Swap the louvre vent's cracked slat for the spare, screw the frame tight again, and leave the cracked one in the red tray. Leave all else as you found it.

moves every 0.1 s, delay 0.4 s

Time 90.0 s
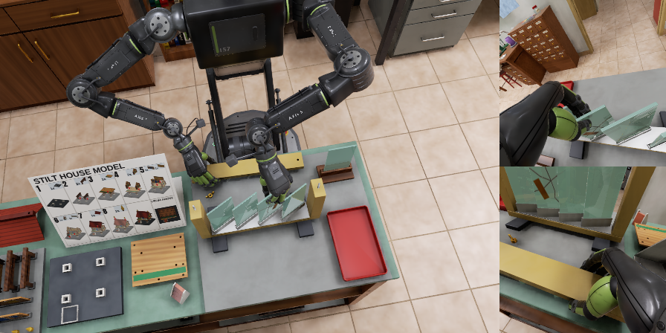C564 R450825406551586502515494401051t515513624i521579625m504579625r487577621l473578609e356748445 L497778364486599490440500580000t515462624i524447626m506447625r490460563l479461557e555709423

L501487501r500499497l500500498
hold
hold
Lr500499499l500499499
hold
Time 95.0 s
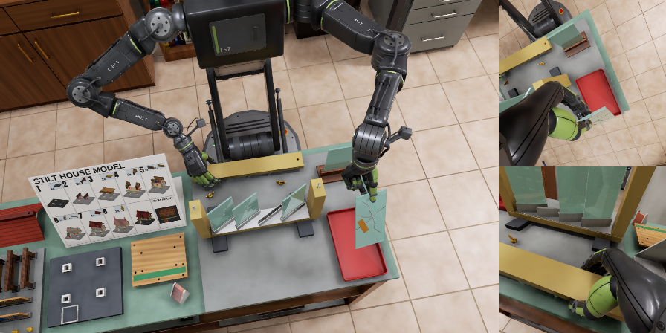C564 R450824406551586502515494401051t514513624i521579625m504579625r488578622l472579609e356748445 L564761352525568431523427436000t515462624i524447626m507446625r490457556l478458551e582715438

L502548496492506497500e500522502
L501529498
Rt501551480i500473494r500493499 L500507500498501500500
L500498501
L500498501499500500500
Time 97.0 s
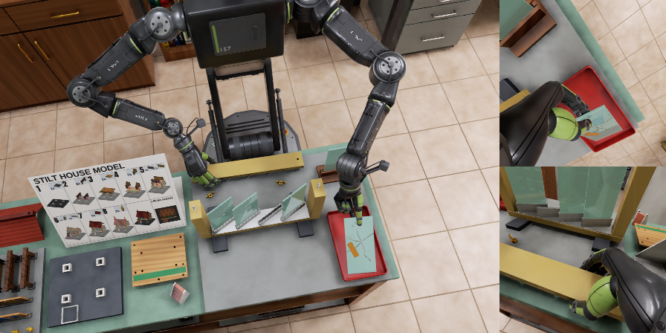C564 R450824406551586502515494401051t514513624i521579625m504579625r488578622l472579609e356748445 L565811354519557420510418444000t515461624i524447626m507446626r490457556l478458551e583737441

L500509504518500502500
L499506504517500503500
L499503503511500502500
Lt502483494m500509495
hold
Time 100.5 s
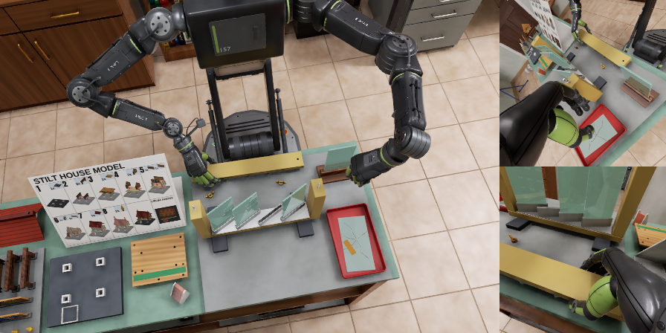C564 R450824406550586503515494401051t515513624i521580625m504580625r488578622l472579609e356748445 L564762375516599500599484506025t515473624i524433625m506434625r490459566l478461560e591719446

L494507526501462508500
L495508525501462507500
L496510523501462506500
L496511522501462505500
L496511521501461504500
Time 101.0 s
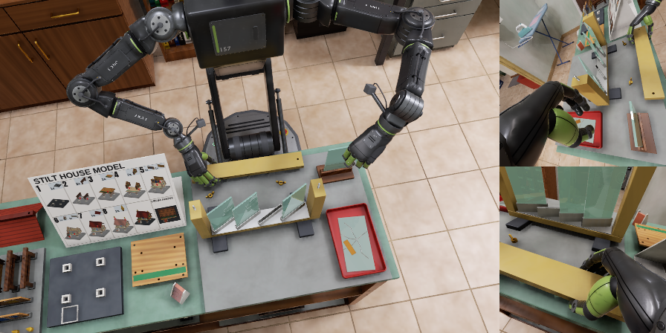C564 R450824406550586502515494401051t515513624i521580625m504580625r488578622l472579609e356748445 L559765390496600507571498570025t515473624i524433625m506434625r490459566l478461560e605722473

L497512521502461504500
L497511519501464504500
L499506512500477502500
L500501504500491501500
hold
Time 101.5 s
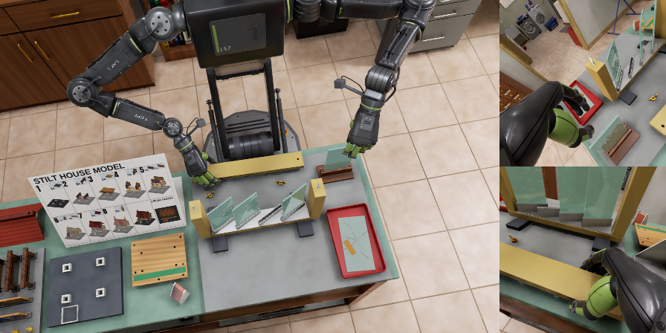C564 R450824406551586502515494401051t515513624i521580625m504580625r488578622l472579609e356748445 L557772402484599501506500600025t515473624i524433625m506434625r490459566l478461560e609723490

hold
hold
hold
L499499501
L498500501
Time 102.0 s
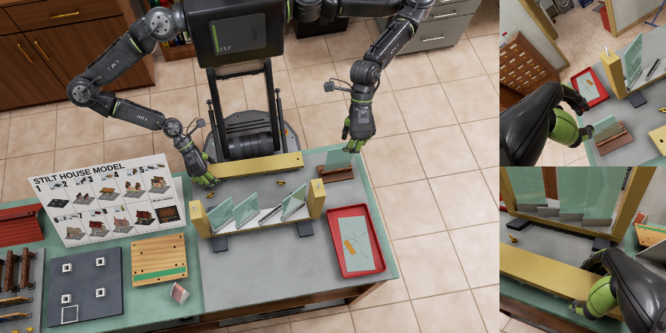C564 R450824406551586503515494401051t515513624i521580625m504580625r488578622l472579609e356748445 L557773404482598497485500599025t515473624i524433625m506434625r490459566l478461560e609723491

hold
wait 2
L498510504500499500500t500499500i500502500m500501500
L496520506500498499500t500493499i499504499m500503499r500500498l501500499
L497521505t500498500i499502500m500501500r500501500l501500500
L499516502t500493498i499504499m500504499r500500498l500500499
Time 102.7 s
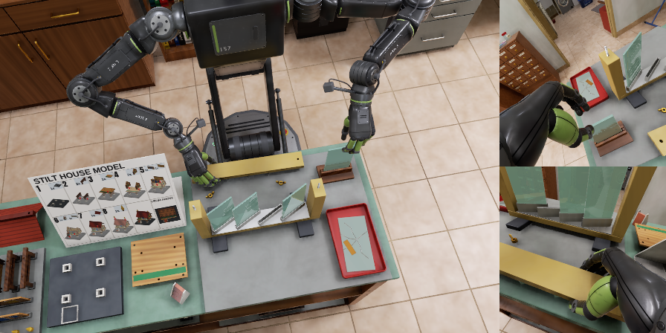C564 R450824406551586503515494401051t515513624i521580625m504580625r488578622l472579609e356748445 L556774404482598497486500599025t515473624i524433625m506434625r490459566l478461560e609723491

Rm500485497r500493498 L500514501t500499500i500501500m500501500r500500501l500500501
L500513502t500494499i500503499m500503499r500500499l500500499e499499496
L500507502t500501500i501500500m500500501r500500501l501500500e500498499
Lt500495498i500503499m500504499r500500498l500500498
Lt499505502i500498501m500499501r500500501l500500501
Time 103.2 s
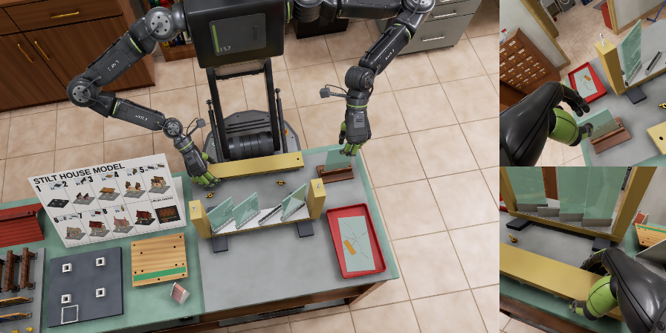C564 R450824406551586503515494401051t515513624i521580625m504580625r488578622l472579609e356748445 L555783405483599497484500599015t515467623i523438625m506437625r490460565l479461559e609726490

Li500498501l500500501
Lt500501502i500502501m500503501
Lt500495500i500504500
Lt500493500i500505500m500505500
Lt500494500i500505500m500505500
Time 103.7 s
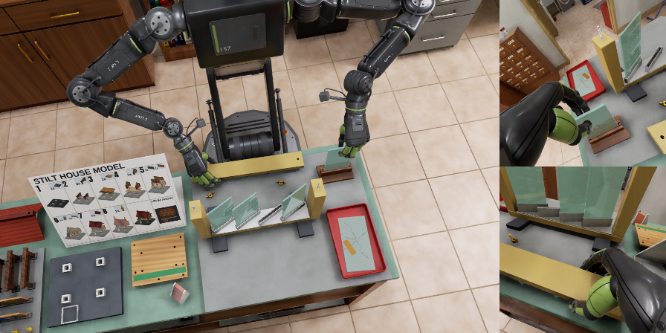C564 R450824406551586503516494401051t515513624i521580625m503580626r487578621l472579609e356748445 L555786406483599497484500599014t515467624i523438625m506439625r490460565l479461559e609725489

Lt500495500i500505500m500505500
Lt500494500i500505500m500506500
Lt500497499i500503500m500502499
Lt501490496i499503498m500504497r500500499l500500499
Lt502484494i498505497m499506496r500500497l500500497
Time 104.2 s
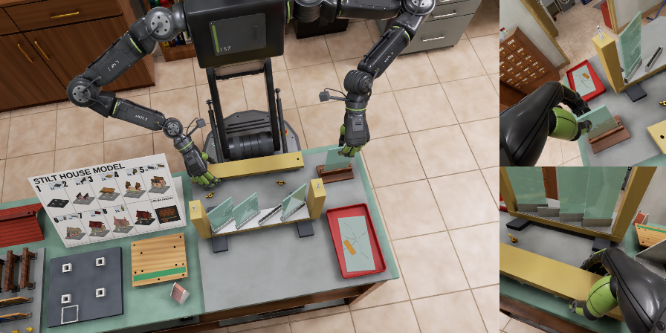C564 R450824406551586503516494401051t515513624i521580625m503580626r487578621l472579609e356748445 L555786406483599497484500599004t515462625i524444626m506444626r490460566l479461560e609725489

Lt502480492i498507496m499509495l501500497
Lr500500497
Lt502482493i499508497r500500497l501499498
L500497501l500500498
L500495501r500500497l500500498
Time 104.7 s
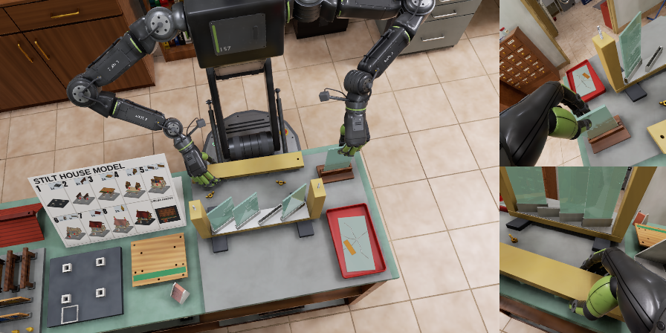C564 R450824406551586503516494401051t515513624i521580625m503580626r487578621l472579609e356748445 L555786406483599497484500599000t515461625i523445625m506445626r490460564l479461558e609725489

L499491501r500500497l500500498
L499486501
L499480500r499499498l500499498
L500471500
L500468501
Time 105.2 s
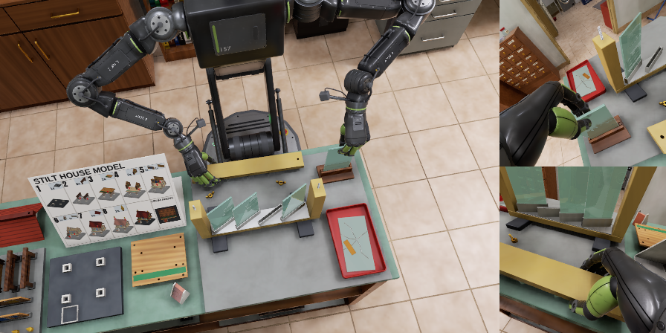C564 R450824406551586503516494401051t515513624i521580625m503580626r487578621l472579609e356748445 L555785406483599497484500599000t515460624i524445625m506445625r491460560l479461554e609725490

L500478501r500499498l500499499
L499491501
hold
L500499501r500498499
hold
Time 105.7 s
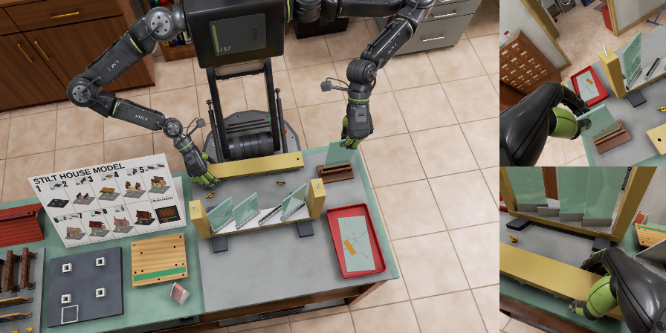C564 R450824406551586503516494401051t515513624i521580625m503580626r487578621l472579609e356748445 L555772406483599497484500599000t515460624i524445625m506445625r490459557l478459552e609722491

hold
L500476501
L500453501
L499444501
L498446501
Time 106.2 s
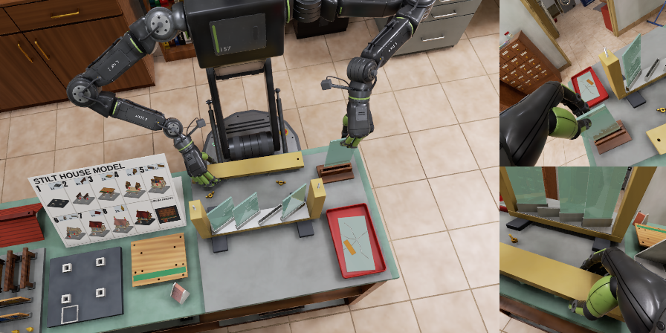C564 R450824406551586503516494401051t515513624i521580625m503580626r487578621l472579609e356748445 L555772406483599497484500599000t515460624i524445625m506445625r490457556l478459551e609722491

L499446500
L499447500500500501500e497485487
L496450499500499501500e496482484
L492455496500498500500
L485465490500496500500
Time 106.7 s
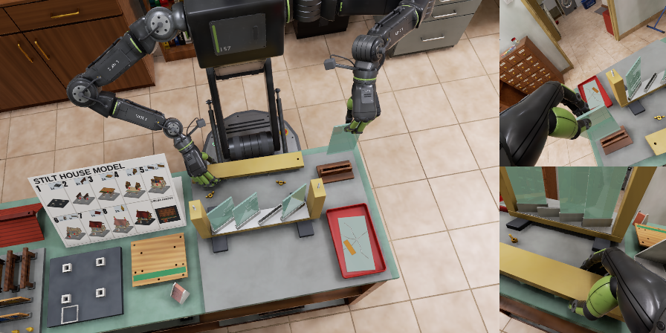C564 R450824406551586503516494401051t515513624i521580625m503580626r487578621l472579609e356748445 L555745406484599497484500599000t515460624i524445625m506445625r490457556l478459551e609717488

L477474484500495500500
L469484478500493499500
L463492474500491499500
L459497472500490499500
L457499471499490499500e467481455
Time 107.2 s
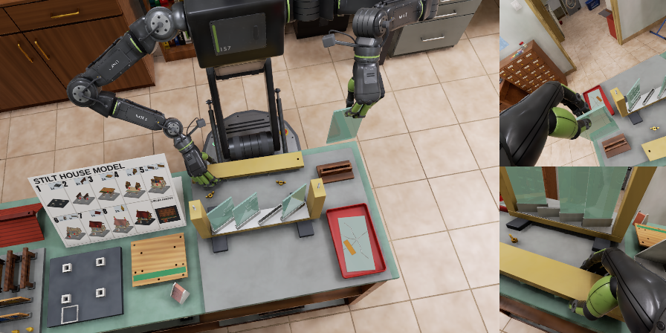C564 R450824406551586503515494401051t515513624i521580625m503580626r487578621l472579609e356748445 L549724401483598496479500598000t515460624i524445625m506445625r490457556l478459551e605708474

L457500470499490499500
L458499470499490500500
L458499471499490500500
L458500471499490499500
L459500471499490499500
